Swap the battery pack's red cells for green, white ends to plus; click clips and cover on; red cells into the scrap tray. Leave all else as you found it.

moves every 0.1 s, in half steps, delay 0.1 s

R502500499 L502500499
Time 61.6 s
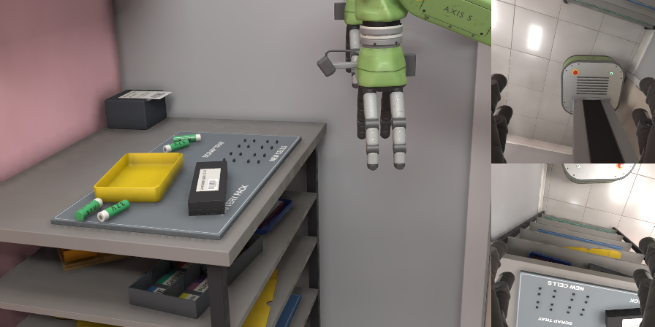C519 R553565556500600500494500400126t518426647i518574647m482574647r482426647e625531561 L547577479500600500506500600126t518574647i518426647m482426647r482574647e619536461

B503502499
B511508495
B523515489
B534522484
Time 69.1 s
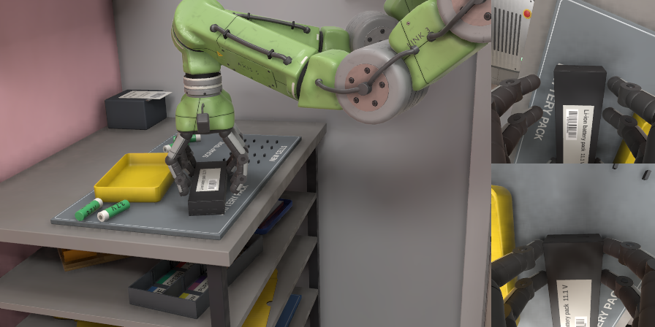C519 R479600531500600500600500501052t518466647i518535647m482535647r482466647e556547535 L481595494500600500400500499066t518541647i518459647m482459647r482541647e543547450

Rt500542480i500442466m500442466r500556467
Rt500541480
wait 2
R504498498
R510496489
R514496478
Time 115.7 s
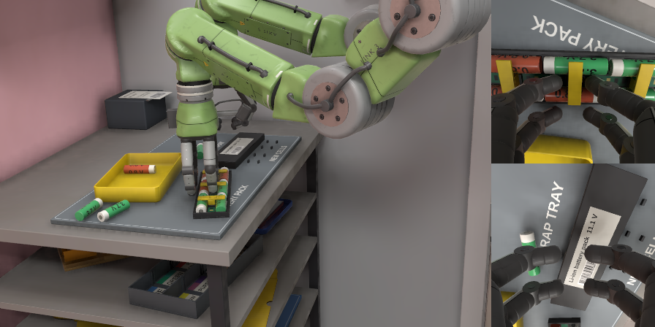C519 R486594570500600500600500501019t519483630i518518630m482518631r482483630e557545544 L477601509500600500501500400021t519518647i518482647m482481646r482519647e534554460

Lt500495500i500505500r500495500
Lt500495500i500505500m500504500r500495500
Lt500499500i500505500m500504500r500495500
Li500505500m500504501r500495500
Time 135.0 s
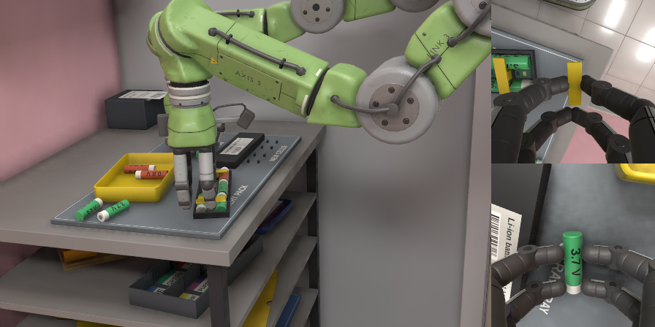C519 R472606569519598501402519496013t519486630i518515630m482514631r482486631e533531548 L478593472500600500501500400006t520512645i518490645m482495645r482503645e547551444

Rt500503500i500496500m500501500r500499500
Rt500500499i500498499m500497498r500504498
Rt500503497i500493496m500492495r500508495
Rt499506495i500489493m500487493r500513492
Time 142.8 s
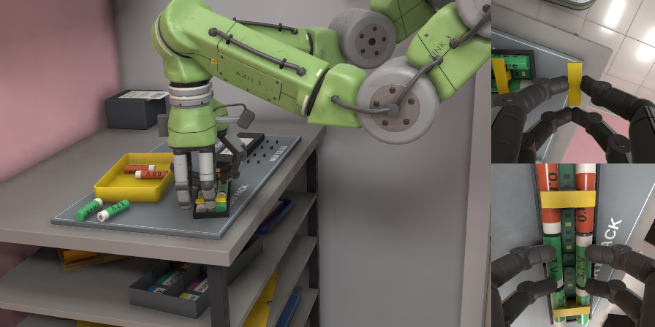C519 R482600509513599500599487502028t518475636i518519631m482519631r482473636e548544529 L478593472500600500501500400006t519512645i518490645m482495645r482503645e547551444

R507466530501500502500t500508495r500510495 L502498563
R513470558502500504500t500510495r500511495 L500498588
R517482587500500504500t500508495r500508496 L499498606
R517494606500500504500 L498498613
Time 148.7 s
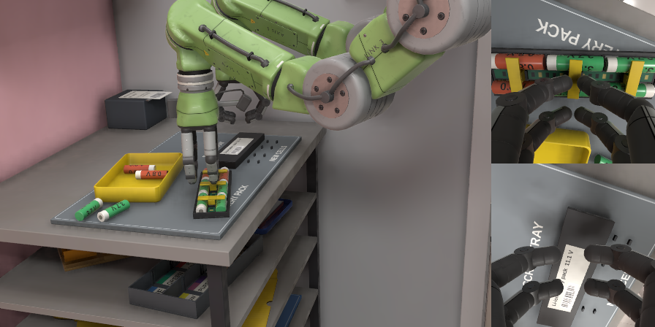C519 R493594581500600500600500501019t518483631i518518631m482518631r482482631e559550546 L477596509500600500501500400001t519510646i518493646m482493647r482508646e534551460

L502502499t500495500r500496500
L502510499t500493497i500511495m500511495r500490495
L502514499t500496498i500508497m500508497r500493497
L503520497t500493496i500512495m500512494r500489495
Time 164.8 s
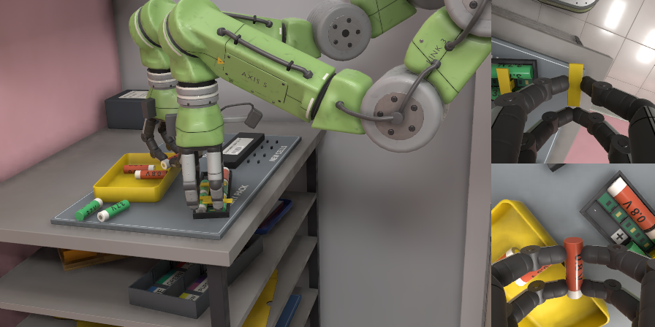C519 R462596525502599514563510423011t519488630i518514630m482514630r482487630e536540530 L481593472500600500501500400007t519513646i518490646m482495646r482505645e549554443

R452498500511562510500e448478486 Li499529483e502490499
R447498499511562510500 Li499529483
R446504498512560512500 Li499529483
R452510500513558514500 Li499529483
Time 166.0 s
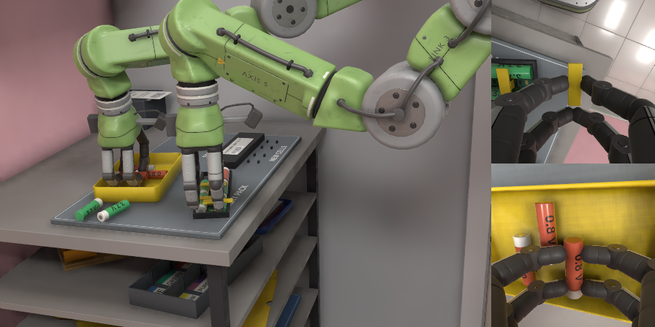C519 R443604525504596528488528405011t519488630i518514630m482514630r482487630e515529524 L481594472500600500501500400007t519513646i518490646m482495646r482505645e549553443

Rt500499500i500501500m500501500r500499500
Rt500498500
Rt500497500i500502500m500502500r500498500
Ri500503500m500503500r500497500
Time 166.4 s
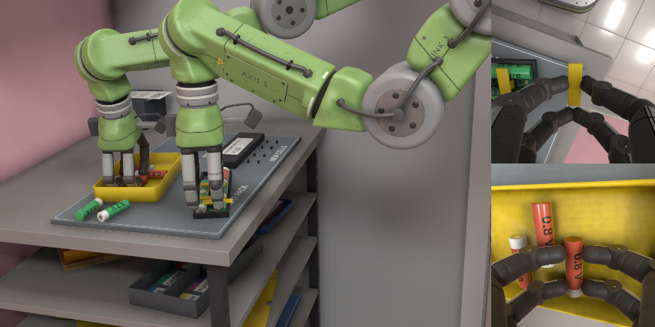C519 R443604525503596527488528405013t519486630i518515630m482515630r482487630e515529524 L481594472500600500501500400007t519513646i518490646m482495646r482505645e549553443

Rt500497500i500501500m500502500r500497500
hold
hold
hold
R503480501 L500498485
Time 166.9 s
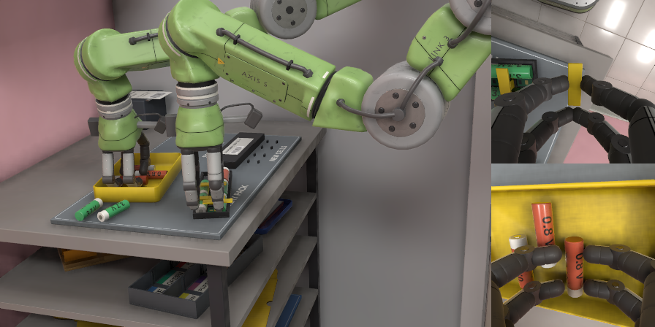C519 R443604525503596527488528405018t519483630i518517630m482517630r482484630e515529524 L481594472500600500501500400007t519513646i518490646m482495646r482505645e549553443

R502464499t500498500i500503500m500502500r500497500 L500498470
R502462490497490499500t500496500i500504500m500504500r500496500 L499498463
R504470479495476498500r500496500 L499498468
R502482460494460496500 L500500480
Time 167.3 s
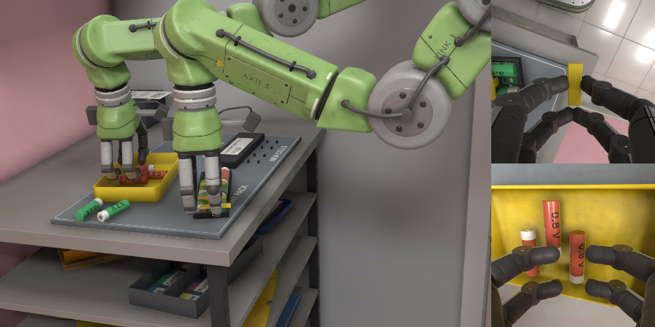C519 R443598524502596526493526404023t519480630i518519630m482519630r482481631e516529524 L481593466500600500501500400007t519513646i518490646m482495646r482505645e551553442

R500490445494448496500
R501496438492444497500
R502500440492442497500 L503498501
R501498443493442499500
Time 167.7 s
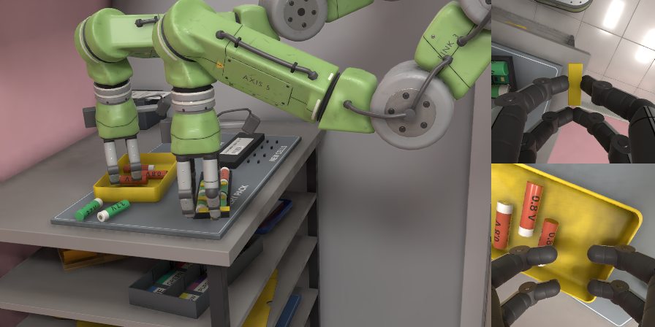C519 R442597513496598521529521407025t519479630i518520630m482521630r482479631e519530521 L480594465500600500501500400007t519513646i518490646m482495646r482505645e551553442

R501498443496442500500
R501498443496442502500
R501500443496442502500
R501504449496448502500
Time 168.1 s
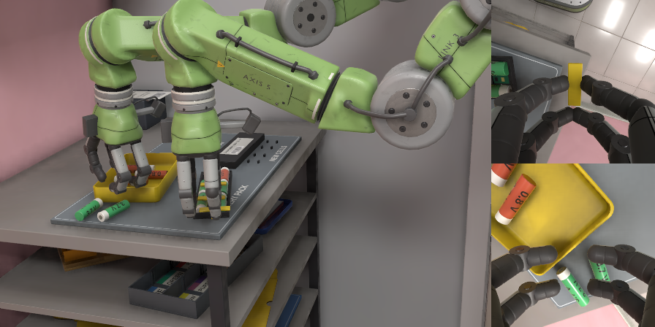C519 R442597498488598514570519431026t519479630i518521630m482521630r482479631e522532516 L481593465500600500501500400007t519513646i518490646m482495646r482505645e551552442

R500506456499456503500
R501512473499472503500
R501514488499488503500
hold
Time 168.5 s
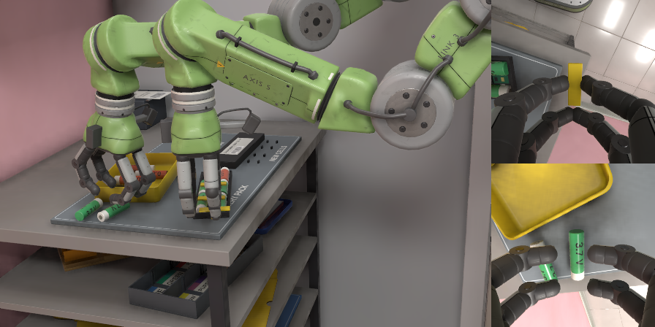C519 R442599492484598510583519447026t519479630i518521630m482521630r482479631e523533515 L481593464500600500501500400007t519513646i518490646m482495646r482505645e551552442

R503502501500500500500
hold
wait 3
R503498503
L502498504
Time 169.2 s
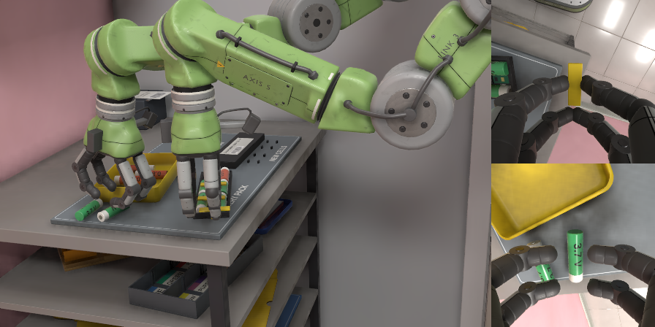C519 R442600492484598510583519447026t519479630i518521630m482521630r482479631e523534515 L481593465500600500501500400007t519513646i518490646m482495646r482505645e551552442

hold
hold
hold
R501510502
R502520504
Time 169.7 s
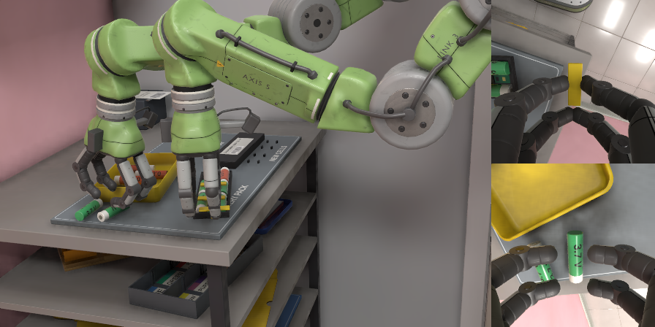C519 R442600492484598510583519447026t519479630i518521630m482521630r482479631e523534515 L481593465500600500501500400007t519513646i518490646m482495646r482505645e551552442

R502526504
R501524502
R501514502
Re501510502
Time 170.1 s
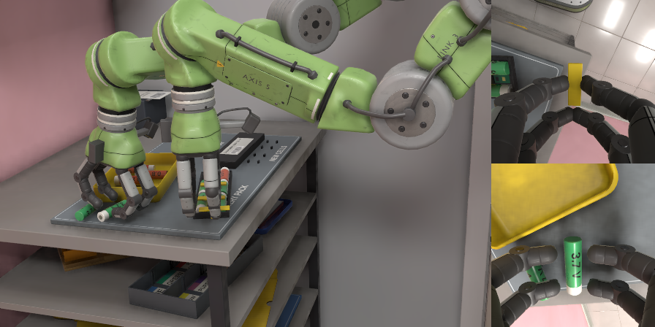C519 R441605492484598511583519447026t519479630i518521630m482521630r482479631e523535515 L481593465500600500501500400007t519513646i518490646m482495646r482505645e551552442

hold
Rt500504500i500498500m500498500r500503500
Rt500506500i500496500m500495500r500505500
hold
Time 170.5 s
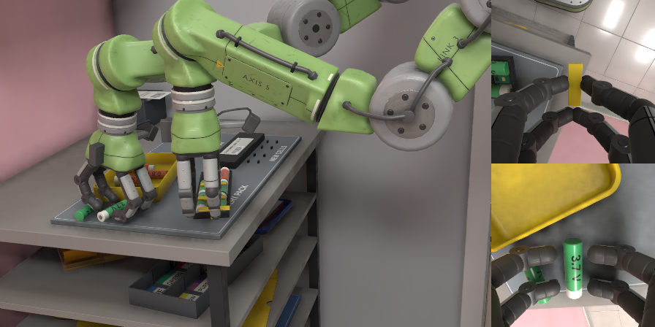C519 R441605492484598510583519447023t519481630i518520630m482520630r482480631e523536515 L481593465500600500501500400007t519513646i518490646m482495646r482505645e551553442

Ri500496500m500495500r500505500
R503498501t500502500i500496500m500495500r500505500
Ri500496500r500505500
Rt500503500i500496500m500495500r500505500
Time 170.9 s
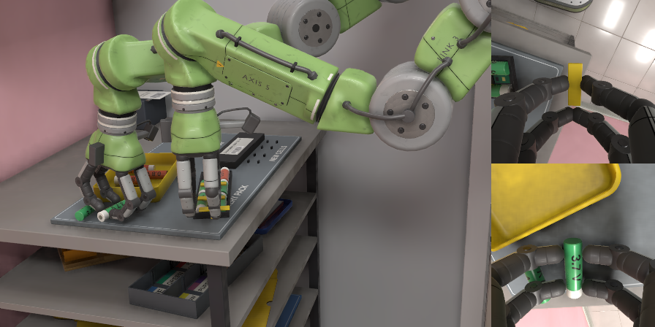C519 R441605492484598510583519447014t519485630i518515630m482514630r482486631e523536515 L481593465500600500501500400007t519513646i518490646m482495646r482505645e551553442

Rt500503500i500496500m500501500r500500499
Rt500504500i500501500r500500499
Rt499501499i500496498m500495498r500506497
Rt499504496i500491494m500490495r500510495
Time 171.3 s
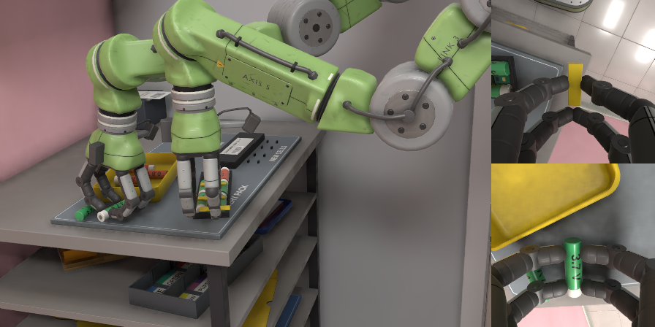C519 R441605492484598510583519447011t519487631i518514631m482515631r482487630e523536515 L481593465500600500501500400007t519513646i518490646m482495646r482505645e551553442

Rt500506495i500486492m500486493r500513493
Rm500487493 Lt499481491i501529483
Ri500487493r500514493 Li501529483
Li501529483
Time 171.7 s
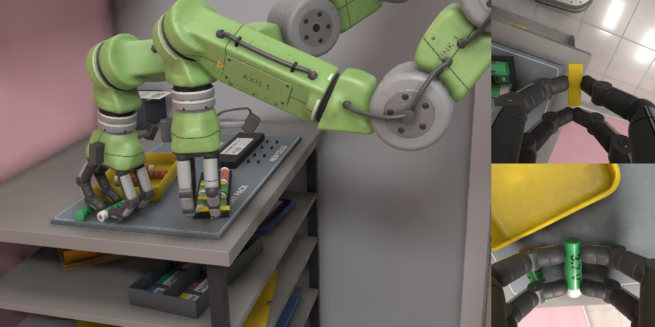C519 R441605492484598510583519447011t519487630i518514630m482514630r482487631e523536515 L481593465500600500501500400007t519513646i518490646m482495646r482505645e551553442

Rr500514492 Li501529483
Lt500480490i501529483
R503498501
R503484501
R503466503
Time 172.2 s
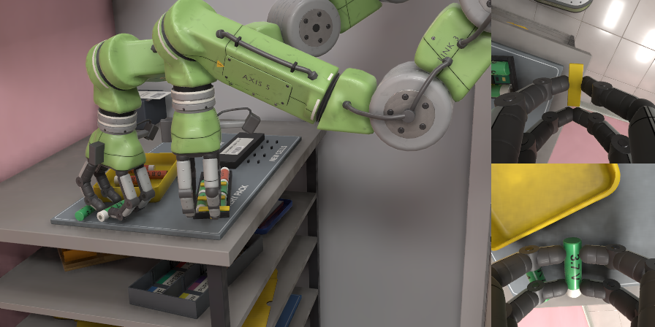C519 R441605492484598510583519447011t519487630i518513630m482513630r482487631e523536515 L481593465500600500501500400007t518513646i518490646m482495646r482505645e551553442

R508454508499496498500
R521456517498490495500
R547468541494480487500
R571484565494470481500
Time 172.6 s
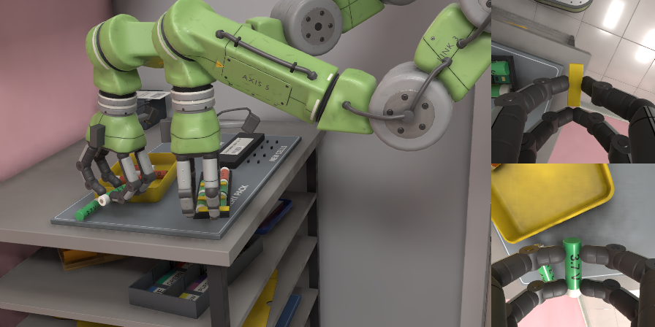C519 R444596495486599508586516451011t519487630i518513630m482513630r482487631e527537518 L480593465500600500501500400007t518513646i518490646m482495646r482505645e551553442

R583494579490462478500
R584498581490460478500 L503498503
R584500581488462479500
R582502577488462477500
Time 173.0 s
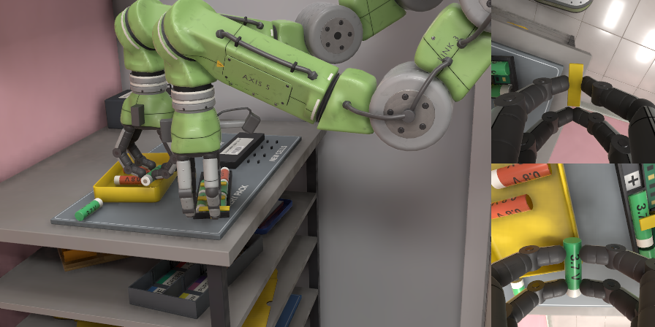C519 R459595508497600501596503472011t519487630i518513630m482513630r482487631e535541526 L481593465500600500501500400007t518513646i518490646m482495646r482505645e551553442

R577504571487464480500
R565506558488468483500
R544514540491480489500m500488494r500515491
R522518521496490495500
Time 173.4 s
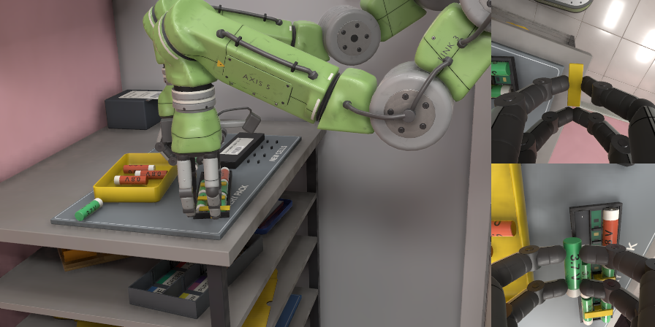C519 R476596523512599492599488500011t519487630i518513630m482513630r482487631e545544535 L481593465500600500501500400007t518513646i518490646m482495646r482505645e551553442

R508514508
R504506500501500497500
hold
hold
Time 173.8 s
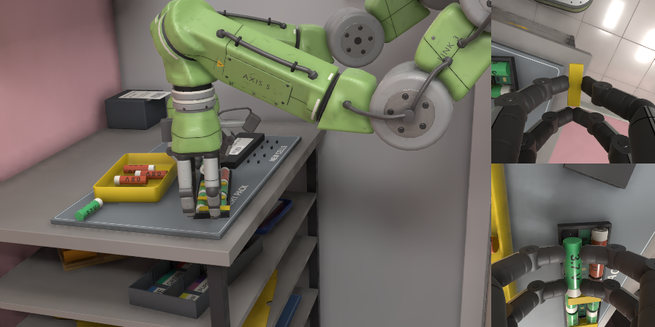C519 R478599525514599491599486502011t519487630i518513631m482514631r482487631e546545535 L481593465500600500501500400007t518513646i518490646m482495646r482505645e551553442

hold
hold
R501506502
R501516502
R503520501
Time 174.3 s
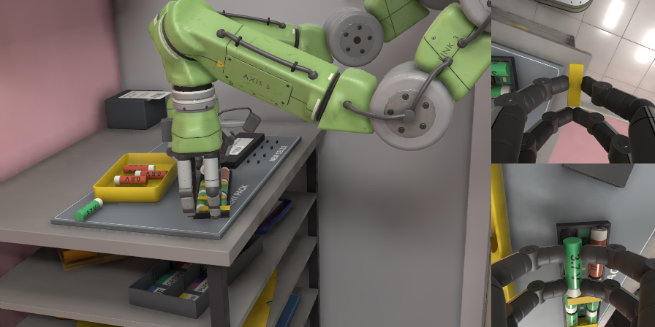C519 R478599525514599491599486502011t519487630i518513631m482514631r482487631e545545535 L481593465500600500501500400007t518513646i518490646m482495646r482505645e551553442

R503518501
R502510504
R502504505501500502500
R502500504505500502500
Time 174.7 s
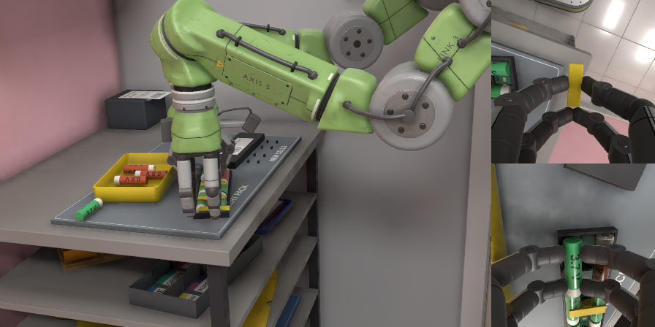C519 R478603525514599491599486502011t519487630i518513631m482514631r482487631e546546535 L481593465500600500501500400007t518513646i518490646m482495646r482505645e551553442

R503500501509500500500
R502502499511500500500
R502504499511500500500t500505498i500490495m500491496r500512493
R502502499507500501500t500502500i500497499m500497499r500504498
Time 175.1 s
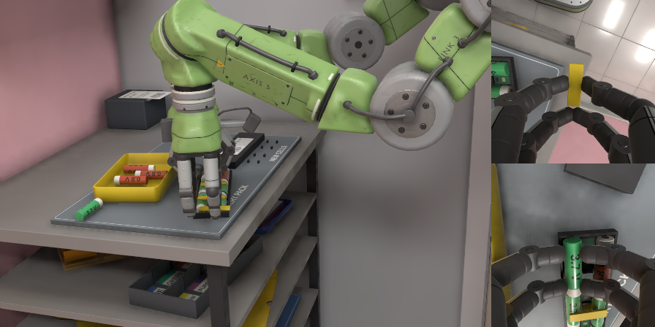C519 R478603526514599496599486501011t519487630i518513631m482514631r482487631e546546534 L481593465500600500501500400007t518513646i518490646m482495646r482505645e551553442

Rt500499500i500501500m500501500r500499500
R503500501t500498500
Rt500497500i500503500m500502500r500497500
Rt500497500i500503500m500503500r500497500
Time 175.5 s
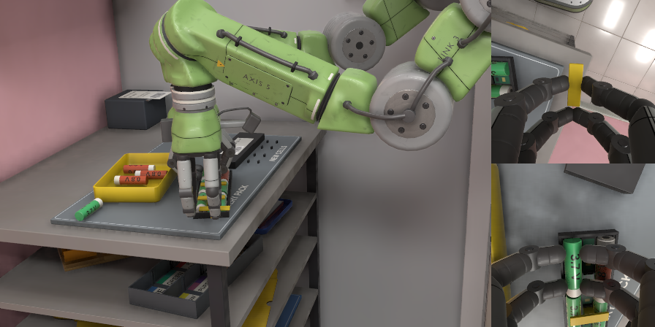C519 R478604526513599500599487501012t519486630i518514631m482514631r482486631e546547534 L481593465500600500501500400007t518513646i518490646m482495646r482505645e551553442

Ri500503500m500503500r500496500
hold
Rt500499500r500499500
hold
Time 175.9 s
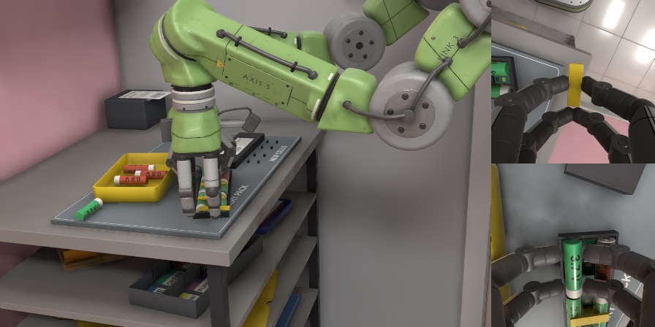C519 R478604526513599500599487501018t519483630i518517631m482517631r482482631e546547534 L481593465500600500501500400007t518513646i518490646m482495646r482505645e551553442

R502496499
R503486501
R504476500
R517480499
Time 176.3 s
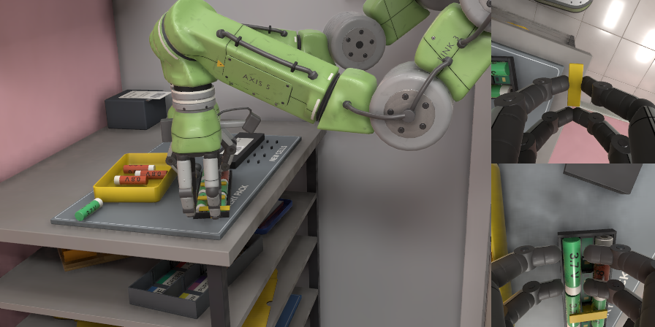C519 R478602526513599499599487501019t519483630i518517631m482517631r482482631e546546534 L481593465500600500501500400007t518513646i518490646m482495646r482505645e551553442

R530490498
R526504499502500499500
R513514499
R504520500
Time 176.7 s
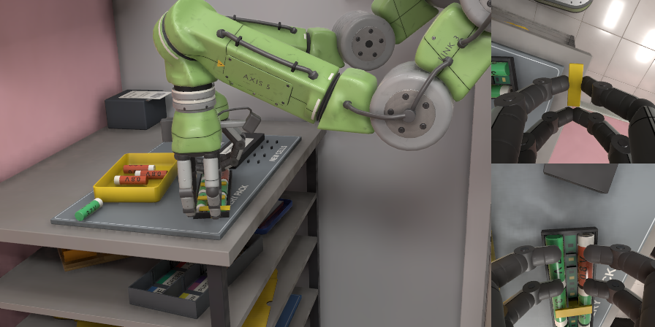C519 R482602526513599500599487500019t519483630i518517631m482517631r482483630e550547534 L481593465500600500501500400007t518513646i518490646m482495646r482505645e551553442

R503522501 Lt501480490i499529483
R503526501r500499501 Li499529483
R506530499 Li499529483
R509530500t499496504r500495504 Li499529483
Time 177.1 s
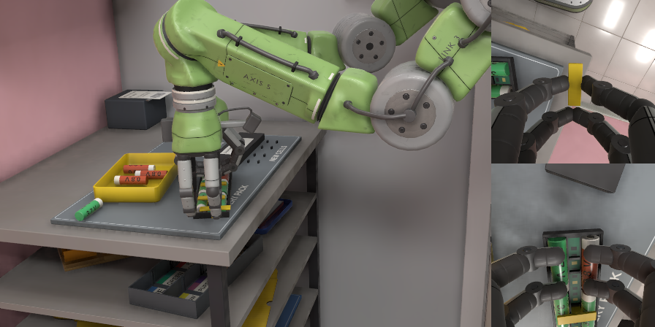C519 R481603526512599500599488500015t519486627i518518630m482517630r482486627e550547534 L481593465500600500501500400007t519513646i518490646m482495646r482505645e551553442

Rt499495505r500494505 Li499529483
Rt499494507r500493507 Li499529483
Rt500493507r500492507
Rt500492508m500500501r500491508
Rt500491508i500500501r500490508
R510526502t500490509r500489509
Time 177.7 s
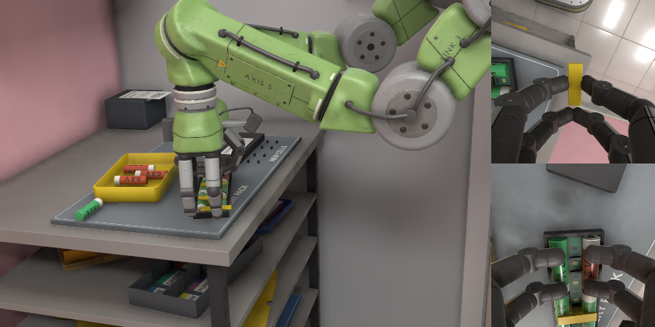C519 R481603526511599500599489501015t518486627i518517630m482517630r482486627e550548534 L481593465500600500501500400007t519513646i518490646m482495646r482505645e551553442

R509516500t500489509r500488509
R509502500t500487509i500502501m500502501r500486509
R507492501t500487508i500502500m500502500r500486508
R505484502t500491506i500499500m500499500r500490506
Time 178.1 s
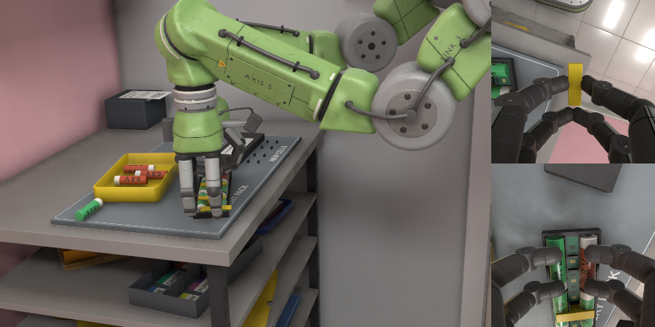C519 R482602525512599500599488500022t518480632i518518631m482518631r482481632e550547534 L481593465500600500501500400007t519513646i518490646m482495646r482505645e551553442

R504486500498500501500t500496503r500494503
R506492499500500509500t500503500r500502499
R511494500499500518500t500508495r500508495
R517498499501500526500t500508495r500509495
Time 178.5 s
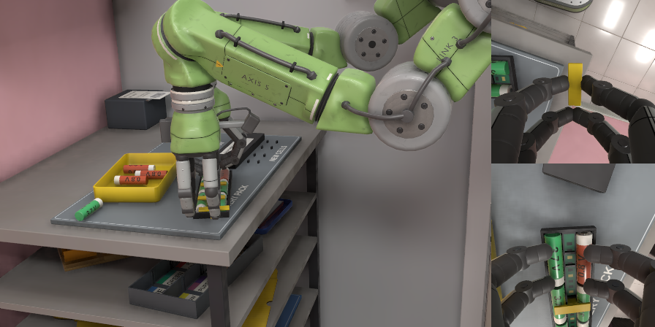C519 R482600526508600500600492501025t518476636i518517631m482517631r482475636e555548534 L480593465501600500501500400007t519513646i518490646m482495646r482505645e551553442

R517498499500500530500t500506496r500507496
R516500497500500530500t500503498
R510500498500500524500t500501499
R506500499500500515500
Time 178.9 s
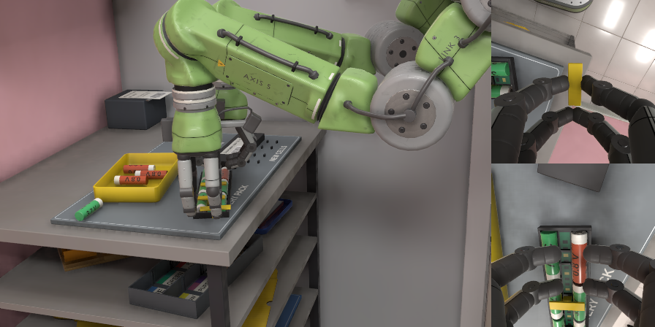C519 R485599525490599500599510500018t518483631i518517631m482517631r482482631e566552535 L481593465500600500501500400007t519513646i518490646m482495646r482505645e551553442

R504500500499500507500
hold
hold
hold
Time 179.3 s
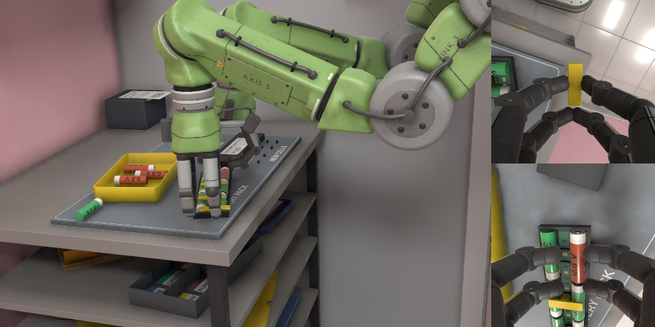C519 R485599525483598500598517500018t518483631i518517631m482517631r482483631e571553536 L481593465500600500501500400007t519513646i518490646m482495646r482505645e551553442

hold
hold
R502500499
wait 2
R502510499
R502520499
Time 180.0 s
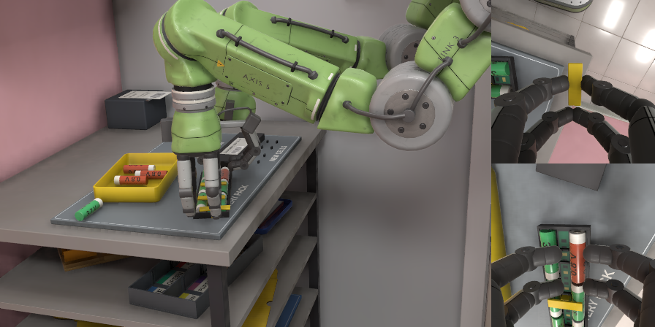C519 R485599525483598500598517500018t518483631i518517631m482517631r482483631e571553536 L481593465500600500501500400007t519513646i518490646m482495646r482505645e551553442

R504524500
R503524501
R503524501
R503520501t500502500i500497500m500497500r500503500
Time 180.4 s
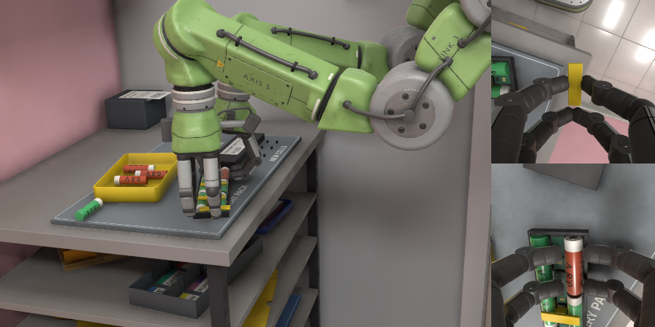C519 R485604525483599500599517500017t518483631i518516630m482516630r482483631e571554536 L481593465500600500501500400007t519513646i518490646m482495646r482505645e551553442

R503518501t500505500i500496501m500496501r500505500
Rr500505500
R498514501500500500500t500500499i500502502m500502502r500502499
Rt500502497i500497499m500497499r500506496
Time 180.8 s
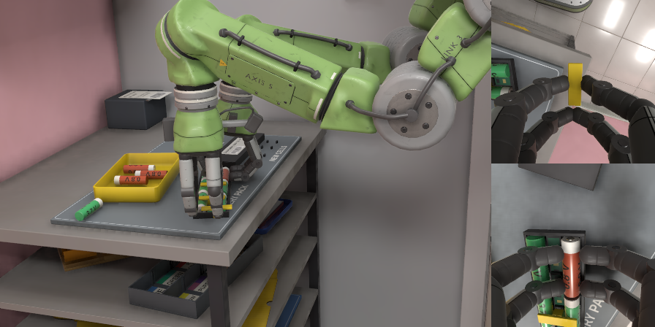C519 R486605525482598500598518500012t518485631i518514629m482514629r482485632e572555536 L481593465500600500501500400007t519513646i518490646m482495646r482505645e551553442

Rt500503497m500496499r500506496
Ri500496500m500496500r500506497
R500512500500500496500t500503499
R500510500501500493500i500495501m500495501r500507498
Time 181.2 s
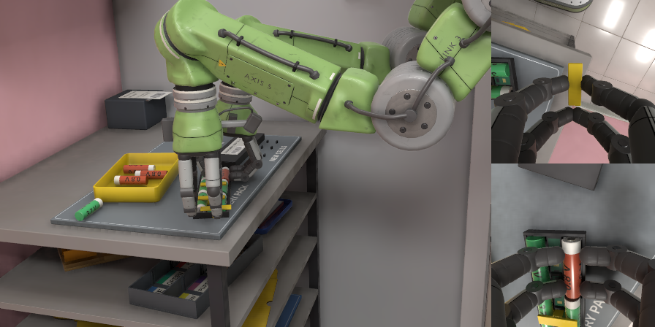C519 R486605525482598500598518500012t518486630i518513627m482513627r482486630e572555536 L481593465500600500501500400007t519513646i518490646m482495646r482505645e551553442

R500510500500500491500t500504499i500495500m500495500r500507497
R500510500500500491500t500505498i500494499m500494499r500508496
R501510502500500491500i500493498m500493498r500509496
R503510501500500491500i500492497m500491497
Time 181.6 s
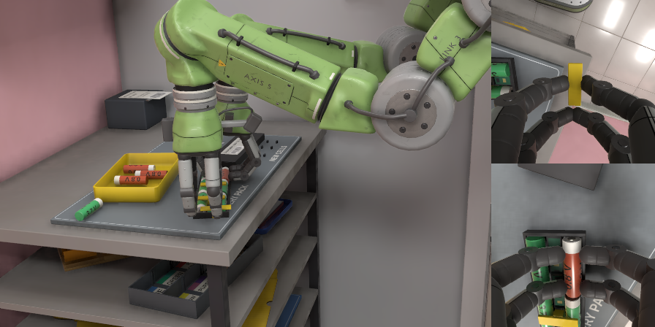C519 R486605525487599500599513500011t518486630i518513629m482514629r482486630e569554536 L481593465500600500501500400007t519513646i518490646m482495646r482505645e551553442

R503510501500500491500t500506497i500490496m500490496r500510495
R503510501500500489500i500490495m500489495r500511495
R503508501501500488500t500507496i500489493m500488493r500512494
R504508500501500488500
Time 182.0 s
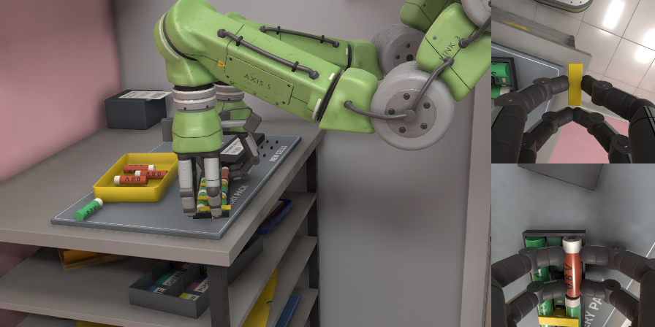C519 R486605525492600499600508500011t518486630i518513630m482514630r482487630e567553535 L481593465500600500501500400007t519513646i518490646m482495646r482505645e551553442

R504508500501500488500t500507496i500487492m500486492r500513494
R504508500501500488500t500506497i500489494m500489494r500510495
Rt500502499i500496498m500496498r500503498
Rt500499500i500501500m500501500r500499500
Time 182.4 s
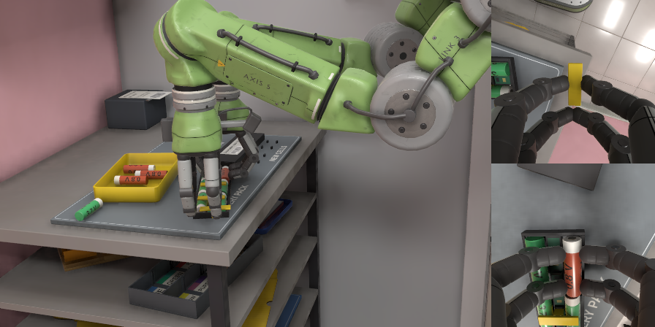C519 R486604525496600500600504500011t518486630i518513630m482514630r482487630e564552535 L481593465500600500501500400007t519513646i518490646m482495646r482505645e551553442

Rt500498500i500502500r500498500 Lt499480490i501529483
R504510500501500497500m500502500 Li501529483
R503514501499500513500 Li501529483
R500516500500500529500t500503501i500498500m500498500 Li501529483
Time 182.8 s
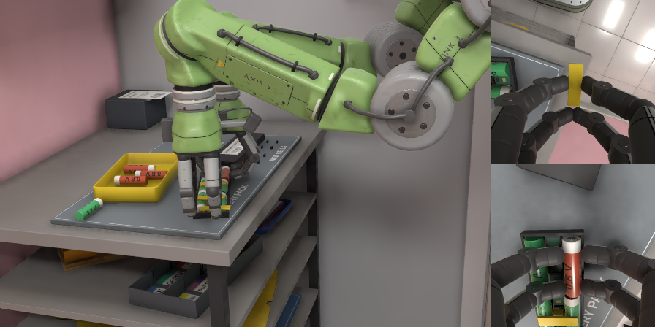C519 R486605525492600500600508500013t518486629i518515630m482515630r482486629e566553535 L481593465500600500501500400007t518513646i518490646m482495646r482505645e551553442

R501512502501500522500t500503500i500495498m500495498r500503499 Li501529483
Ri500496500r500504499 Li501529483
R498510501501500497500t500504498m500497500r500505498 Li501529483
R498508501499500494500m500496500r500506497
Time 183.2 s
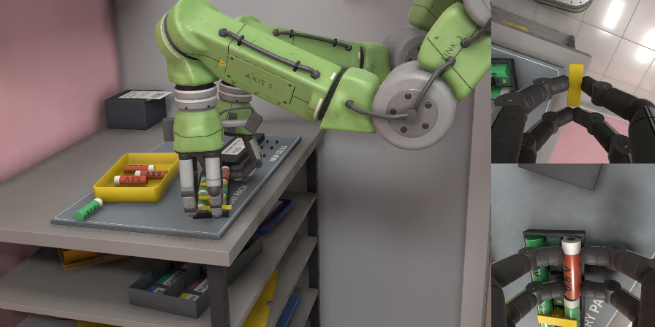C519 R486605525483598500598517500012t518486630i518513628m482514628r482486629e572555536 L481593465500600500501500400007t518513646i518490646m482495646r482505645e551553442

R500508500499500492500t500505497i500496500
R500506500500500491500i500495499m500494499r500507497
R503506501501500493500
R503506501501500493500t500506497i500493498m500492498r500508496
